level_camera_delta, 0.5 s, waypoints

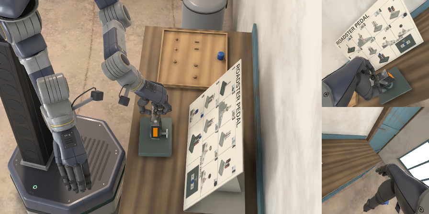R -197 1213 737, 0 100 0, 35 0 -94, 96, tips 15 -12 123, 21 106 124, 4 106 125, -13 107 122, -28 104 102. L -3 1375 1040, 1 100 -1, -100 1 2, 8, tips 18 -29 106, 19 -60 105, 6 -44 74, -10 -40 66, -22 -39 59. Base. Camera 1524, 1 79 61, 100 -1 0

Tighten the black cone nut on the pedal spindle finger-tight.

R500499501500500500500 L503502509501500500502t499499500i499495502m500501499r500500500l500500500 B500500501
